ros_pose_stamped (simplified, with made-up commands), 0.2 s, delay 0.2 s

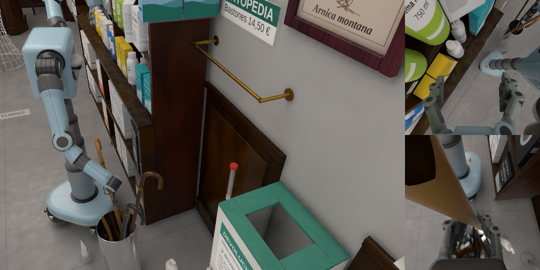R 226 -419 693, -15 57 -81, 98 19 -5, 18. L 260 340 1407, 26 -26 -93, -71 -70 0, 104. Camera 361 -1724 2070, 23 76 -61, 97 -24 7
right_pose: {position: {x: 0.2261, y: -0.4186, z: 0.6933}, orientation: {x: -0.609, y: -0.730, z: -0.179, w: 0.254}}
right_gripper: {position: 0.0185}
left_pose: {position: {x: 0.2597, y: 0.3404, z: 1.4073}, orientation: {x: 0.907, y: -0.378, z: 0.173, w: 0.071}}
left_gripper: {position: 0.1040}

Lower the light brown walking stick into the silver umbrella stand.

right_pose: {position: {x: 0.2183, y: -0.4184, z: 0.6746}, orientation: {x: -0.605, y: -0.736, z: -0.173, w: 0.250}}
right_gripper: {position: 0.0000}
left_pose: {position: {x: 0.2598, y: 0.3406, z: 1.4071}, orientation: {x: 0.907, y: -0.378, z: 0.173, w: 0.071}}
